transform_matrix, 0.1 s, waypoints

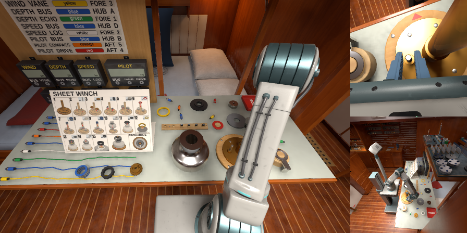R 355 -211 68, -56 15 -81, 26 97 0, 20. Base. Head -1 47. Camera 3 149 647, 68 -1 -73, -1 -100 0
matrix: -0.785 0.256 -0.564 0.355 0.207 0.967 0.151 -0.211 0.584 0.001 -0.812 0.068; gripper: 0.020
base: 0.000 0.000 0.000
head: -0.014 0.823

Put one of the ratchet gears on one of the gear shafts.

matrix: -0.788 0.256 -0.560 0.397 0.207 0.967 0.151 -0.251 0.580 0.003 -0.814 0.098
base: 0.000 0.000 -0.001
